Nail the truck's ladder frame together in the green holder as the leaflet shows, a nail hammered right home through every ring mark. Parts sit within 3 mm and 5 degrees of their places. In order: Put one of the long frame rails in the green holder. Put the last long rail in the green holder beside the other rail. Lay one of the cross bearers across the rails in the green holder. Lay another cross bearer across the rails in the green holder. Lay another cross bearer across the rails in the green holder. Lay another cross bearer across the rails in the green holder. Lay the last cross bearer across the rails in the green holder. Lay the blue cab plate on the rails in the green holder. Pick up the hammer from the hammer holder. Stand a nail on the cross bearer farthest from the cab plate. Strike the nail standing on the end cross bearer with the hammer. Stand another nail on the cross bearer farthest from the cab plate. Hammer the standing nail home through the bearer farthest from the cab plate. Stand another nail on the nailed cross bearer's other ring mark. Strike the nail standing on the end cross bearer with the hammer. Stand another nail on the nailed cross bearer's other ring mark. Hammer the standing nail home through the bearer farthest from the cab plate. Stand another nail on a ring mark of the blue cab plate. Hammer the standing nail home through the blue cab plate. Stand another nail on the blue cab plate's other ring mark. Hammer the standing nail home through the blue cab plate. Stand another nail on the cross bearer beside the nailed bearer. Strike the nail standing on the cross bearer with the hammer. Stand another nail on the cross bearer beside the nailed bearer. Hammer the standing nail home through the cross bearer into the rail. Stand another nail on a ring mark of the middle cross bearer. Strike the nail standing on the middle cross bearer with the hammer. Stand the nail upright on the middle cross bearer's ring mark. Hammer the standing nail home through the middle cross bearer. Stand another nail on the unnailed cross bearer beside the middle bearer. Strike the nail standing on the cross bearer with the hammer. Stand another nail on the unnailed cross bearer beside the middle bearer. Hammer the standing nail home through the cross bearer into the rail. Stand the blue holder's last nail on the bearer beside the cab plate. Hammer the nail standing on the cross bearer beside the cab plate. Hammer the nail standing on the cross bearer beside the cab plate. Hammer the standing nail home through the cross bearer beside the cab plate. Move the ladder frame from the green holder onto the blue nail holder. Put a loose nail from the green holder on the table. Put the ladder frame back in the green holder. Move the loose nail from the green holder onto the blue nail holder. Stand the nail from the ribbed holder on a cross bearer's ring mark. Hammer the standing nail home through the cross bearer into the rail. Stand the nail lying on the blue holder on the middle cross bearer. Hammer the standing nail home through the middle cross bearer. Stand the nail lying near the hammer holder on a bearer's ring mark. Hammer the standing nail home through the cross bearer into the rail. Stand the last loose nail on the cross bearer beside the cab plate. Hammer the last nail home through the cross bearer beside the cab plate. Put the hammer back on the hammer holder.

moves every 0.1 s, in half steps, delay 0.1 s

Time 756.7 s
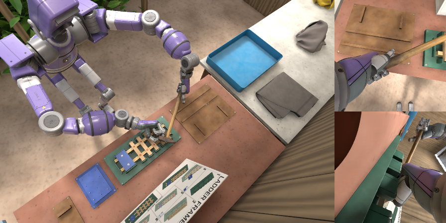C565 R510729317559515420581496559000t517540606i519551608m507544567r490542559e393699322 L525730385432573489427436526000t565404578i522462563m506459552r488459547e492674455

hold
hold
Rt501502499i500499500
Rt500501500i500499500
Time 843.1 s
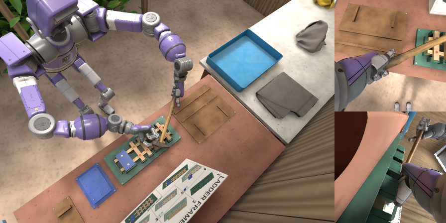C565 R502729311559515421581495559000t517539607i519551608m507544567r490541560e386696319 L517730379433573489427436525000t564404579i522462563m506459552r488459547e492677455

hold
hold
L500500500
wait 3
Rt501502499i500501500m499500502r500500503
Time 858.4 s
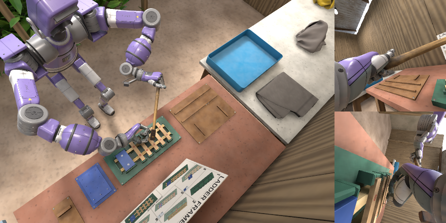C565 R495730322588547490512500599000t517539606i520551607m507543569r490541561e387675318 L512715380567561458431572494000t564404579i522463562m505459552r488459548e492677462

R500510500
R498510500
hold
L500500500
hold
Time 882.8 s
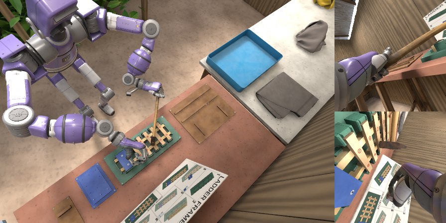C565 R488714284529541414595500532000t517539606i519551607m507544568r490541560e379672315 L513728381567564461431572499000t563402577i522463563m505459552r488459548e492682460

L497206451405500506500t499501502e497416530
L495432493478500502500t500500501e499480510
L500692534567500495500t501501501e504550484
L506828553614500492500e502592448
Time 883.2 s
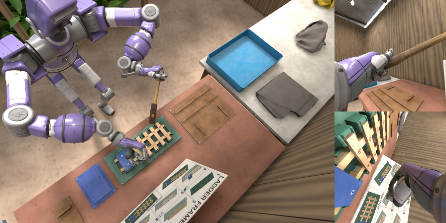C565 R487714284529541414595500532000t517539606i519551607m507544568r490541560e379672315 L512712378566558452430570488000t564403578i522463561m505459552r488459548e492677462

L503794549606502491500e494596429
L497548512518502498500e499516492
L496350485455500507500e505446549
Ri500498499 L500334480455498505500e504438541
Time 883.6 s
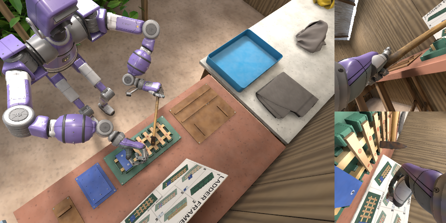C565 R488714284529541414595500532000t517539606i519551607m507544568r490541560e379672315 L513730381567564462431572501000t563402577i522463562m505459552r488459548e492683460

L497422490t500502503
L498488500500500500500t501502502
L502494498
hold
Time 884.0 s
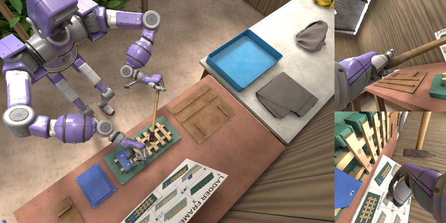C565 R488714284529541414595500532000t517539606i519551607m507544568r490541560e379672315 L512720380567562458431572496000t563403579i522463561m505459552r488459548e492679461

Lt501501501
L498498500496500502500
L499424488467500504500e499478512
L500292464421498507500e496446516
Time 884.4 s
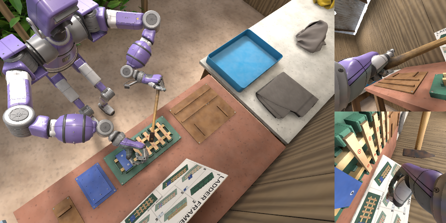C565 R488714284529541414595500532000t517539606i519551607m507544568r490541560e379672315 L513715378566559454430571492000t564404579i522464562m505459552r488459548e492677462

L497336474437498505500
L496586518526500501500e502528498
L505782545595500496500e504578466
L506836553615502493500e496602427
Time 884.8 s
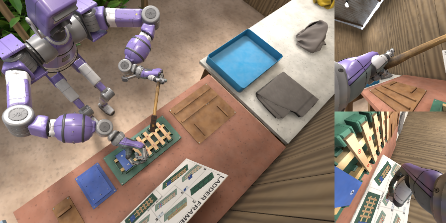C565 R488714284529541414595500532000t517539606i519551607m507544568r490541560e379672315 L513721379567562459430571495000t564403578i522463561m505459552r488459548e492679460

L498690534567502495500e495564453
L494432497479500504500e501478524
L500252468422498510500e504412559
L498174447395500507500e497400542
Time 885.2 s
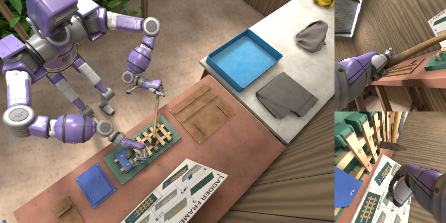C565 R488714284529541414595500532000t517539606i519551607m507544568r490541560e379672315 L513720379566561456430571492000t563403578i522464562m505459552r488459548e492679461

L493298469433500503500t498500501e498446522
L498576516528500499500t500501501e502524500
L507776545597500495500t502503503e503576468
L506838555620502491500e496602429
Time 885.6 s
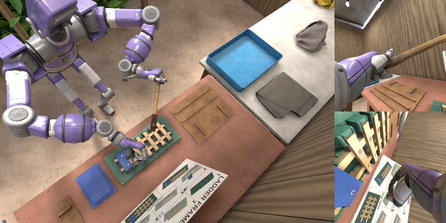C565 R488714284529541414595500532000t517539606i519551607m507544568r490541560e379671315 L513722379566562459430571495000t563403578i522463562m505459552r488459548e492680460

L498686534565502495500e495562453
L492428495477500504500e502474522
L498326482451498507500e505436549
L500382486472500503500e501454526
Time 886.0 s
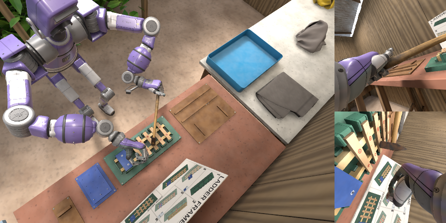C565 R488714284529541414595500532000t517539606i519551607m507544568r490541560e379672315 L512725380567563460430572497000t563403578i522463562m505459552r488459548e492681460

L498462496t500501501
L500496498t501502501
Lt501501501
L500496500496500500500
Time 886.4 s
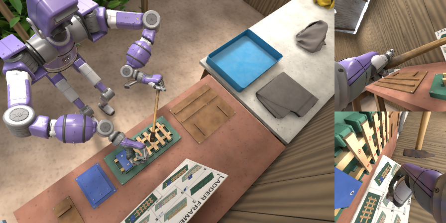C565 R488714284529541414595500532000t517539606i519551607m507544568r490541560e379672315 L512720380566562458430572496000t563403579i522463562m505459552r488459548e492679461

R496500500498502500500i500499499 L504474500488500501500
R479506492500504500500t500499500i500502500m499500502r500500502 L528360499445500504500e496464556
R456510483500506500500t500495500i499507501r500499504 L550280505417500507500e491444584
R432512474500510500500t500493501i499510501r500499505 L535446528476500501500e494492558
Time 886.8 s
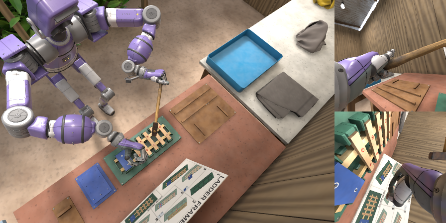C565 R483715282527541413596500529000t517538606i519553607m506544569r490541562e376672313 L518694379566547441429566474000t564403579i522463561m505459552r488459548e491672470

R417518469500512500500i499509501m500500502r500499504 L515692546563500497500e504552502
R415520465500514500500m500500502 L506824551611500494500e508586445
R412524462500514500500t500499500m500500502 L501794548603502493500e503590422
R411518464500514500500m500500502 L497554512518500498500e500520484
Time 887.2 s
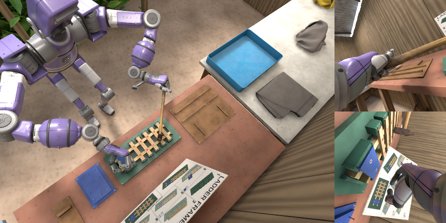C565 R465719275518541411598500520006t517533607i518562608m506544571r490540566e361675310 L521742389568568473433573512000t558395570i523461562m506460554r488463552e492686463

R415528465500512500500m500500502 L494332479447498508500e498444552
R443544466500508500500 L499202454407500508500e494408558
R465558466500506500500m500500502 L495208451403500505500t499501502e492422533
R483556472 L497438494480500502500e497488510
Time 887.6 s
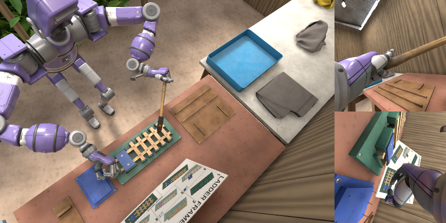C565 R451728267512541410599500513006t517532606i518563608m506544573r490540566e351679309 L520695381565547441429565473000t563403579i522463561m505459552r488459548e491672472

R498544482 L502688532567500495500t501502501e506546485
R505524492 L506826553614500492500e508586443
L503784549602502491500e503586422
L496560516522500498500e500518484
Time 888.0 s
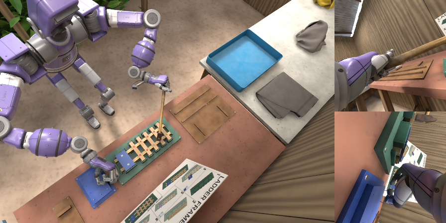C565 R451733265512541409599500513006t517532606i518563608m506544574r490540566e352682309 L521743389569568473433573513000t555395569i523461562m506460555r488463552e492686463

L496328481447498508500e498444556
L501200456406498510500t508509510e495408566
L495206451403500505500t500501502e493424531
L495430491478500500500t500500501e497486508
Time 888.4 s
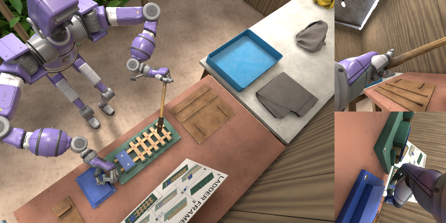C565 R450733265512541409599500513006t517532606i518563608m506544574r490540566e352683309 L520695381566547441429565473000t563403578i522463561m505459552r488459548e491673472

L502688532567500495500t501501501e506544485
L508826553614500492500e508586445
L503790549604502491500e503588422
L495552511518502498500e500516486
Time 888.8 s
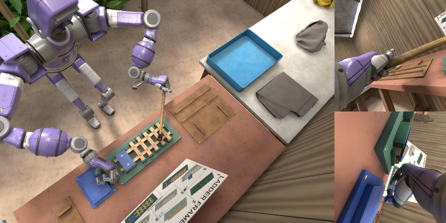C565 R451733265512541409599500513006t517532606i518563608m506544574r490540566e352682309 L521743389569567473433573513000t557395569i523461562m506460555r488463552e492686463

L494348485453500509500e498446554
L500340482457498505500
L497418488480500500500t499501503
hold
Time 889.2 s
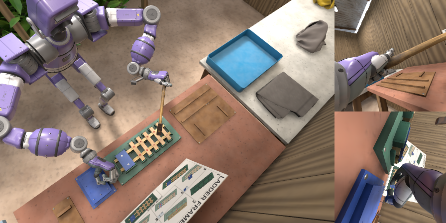C565 R450733265512541409599500513006t517532606i518563608m506544574r490540566e352682309 L520720386567561458430572494000t564403578i522463562m505459552r488459547e491679470

Lt500501501
Lt500501501
hold
hold
L500498500496500502500
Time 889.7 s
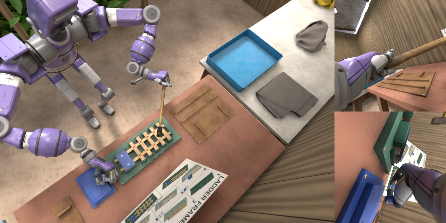C565 R451733265512541409599500513006t517532606i518563608m506544574r490540566e352682309 L520720386567562458431572496000t564403579i522463562m505459552r488459548e491679470

hold
L500498502
hold
L500498500494500501500
R501502494
R502508484
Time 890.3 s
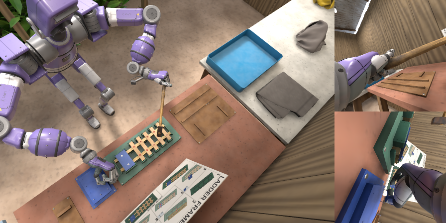C565 R451733265512541409599500513006t517532606i518563608m506544574r490540566e352683309 L520720386567561458431572495000t564403579i522463562m505459552r488459548e491679470

R503512476500502502500 L498500502
R501512474
R500508482
R501504492 L500498500496500502500
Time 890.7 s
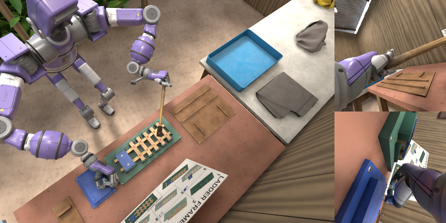C565 R451736260511541409599501512006t517532606i518563608m506544574r490540566e354684309 L520720386567561458431572495000t564403579i522463562m505459552r488459548e491679470

R500500498
hold
Rt500502500i500498500
Rt500505500i500495500
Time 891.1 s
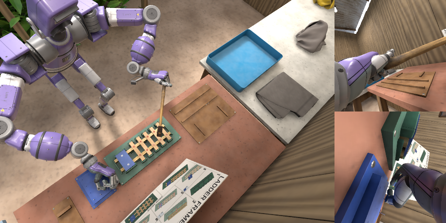C565 R451736259511541409599501512005t517533606i518562608m506544574r490540566e354684309 L520720386567561458431572495000t564403579i522463562m505459552r488459548e491679470

Rt500504500
Ri500495500
Rt500501500i501495500
Rt500501500i501495499
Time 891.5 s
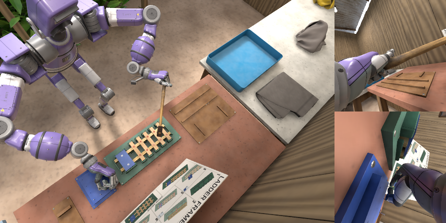C565 R451736259511541409599501512000t517537606i518556609m506544574r490540566e354684309 L520720386567561458431572495000t564403579i522463562m505459552r488459548e491679470

Rt500502500i501496499
Rt500502500
Rt500504500
Rt500504500i500499500
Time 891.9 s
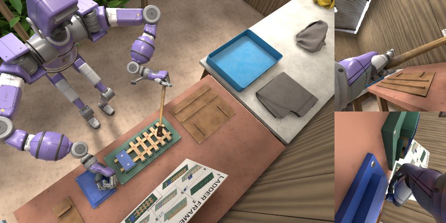C565 R451736259511541409599501512000t517539607i519553608m506544574r490540566e354684309 L520720386567561458431572495000t564403579i522463562m505459552r488459548e491679470

Rt500500499i499500500
Rt500502498i500497498m500499499r500500499
Rt501503497i501495497m500500497r500500497
Rt501504498i501495498m500500497
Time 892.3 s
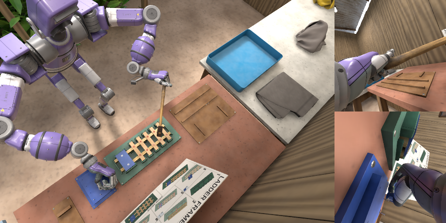C565 R451736259511541409599501512000t517540606i519552607m506544573r490540565e354684309 L520720386567561458431572495000t564403579i522463562m505459552r488459548e491679470

Rm500500497r500500497
Rm500500497r500500497
R500496500m500500497
R500490500m500500497r500500497
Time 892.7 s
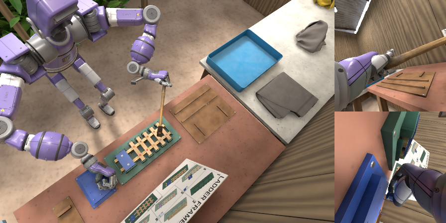C565 R451736259511541409599501512000t518540606i519552608m506544569r490540561e354684309 L520720386567561458431572495000t564403579i522463562m505459552r488459548e491679470

R500488500m500500497r500501497
R500488500m500500497
R500488500m500500497r500501499
R498488500m500501498r500501499
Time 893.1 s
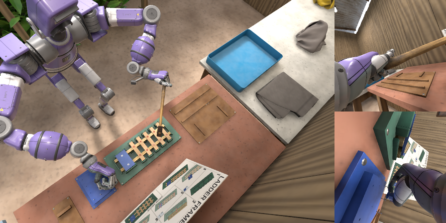C565 R451733259511541409599501512000t518540606i519551608m506544565r490541558e354682309 L520720386567561458431572495000t564403579i522463562m505459552r488459548e491679470

hold
R500498500r500501499
hold
hold
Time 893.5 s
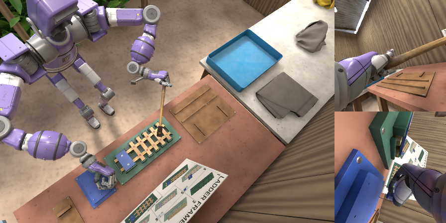C565 R451732259511541409599501512000t518540606i519551608m506545564r490542557e354682309 L520720386567561458431572495000t564403579i522463562m505459552r488459548e491679470

R500476500 L498496496500504516500
R504452502 L497496490504508533500
R521442514500496500500 L496492485507510545500
R541450529500492500500 L494494483508512553500e493462523
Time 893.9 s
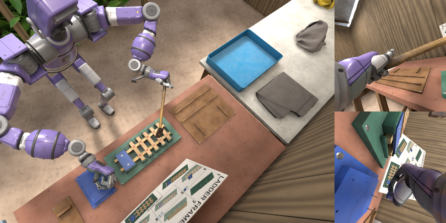C565 R453724261512541409599501513000t518540606i519551608m506545564r490542557e353678309 L519721384551576459417556502000t564403579i522463562m505459552r488459548e491675474

R564460541500486500500e544472503 L496494481508512557500
R581470551500484500500e558476506 L496494479510514557500
R584474556500484500500e563484509 L494494479510514557500
R579476553500484500500e555482512 L494494479508514557500
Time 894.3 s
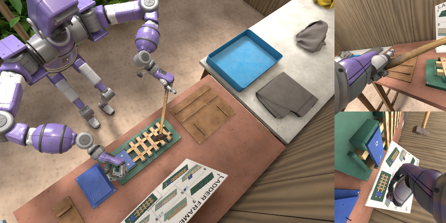C565 R469717271521541411597501524000t518540606i519551608m506545564r490542557e364673310 L517721380512593465403518514000t564403579i522463562m505459552r488459547e489667475

R564482543500486500500 L494498479508514559500e500486478
R545486529500490500500 L496498479508512559500e503496470
R523496515 L496500479510512559500e507508458
L496496477508514555500
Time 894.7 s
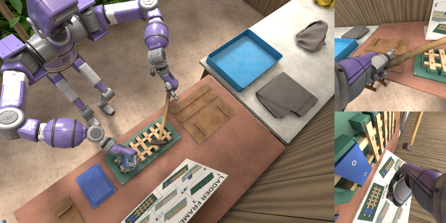C565 R480714278528541413595501531000t518540606i519551608m506545564r490542557e372671312 L514721376469591474406474522000t564403579i522462562m505459552r488459547e490665468

L494502479508514555500
L494504481506512551500
R500500500 L496502483506510541500
L497502490503506528500
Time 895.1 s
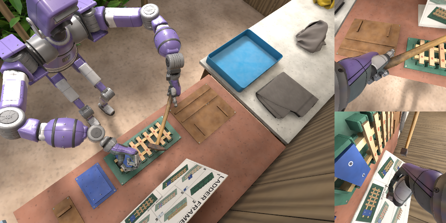C565 R480714278528541413595501531000t518540606i519551608m506545564r490542557e372671312 L512721372436576485424441526000t564403579i522462563m505459552r488459547e491669454

L499500494498504516500
hold
hold
hold
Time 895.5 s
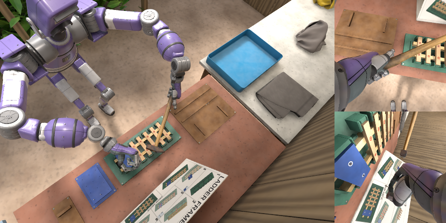C565 R480714278528541413595501531000t518540606i519551608m506545564r490542557e372671312 L512721371431571487428435527000t564403579i522462563m505459552r488459547e491670451

L500498500
R502502504500498498500 L502500500
R506504523494492495500 L514508498498498500500
R509508543489486493500 L523514496498498498500
R515514562485478488500 L517512496
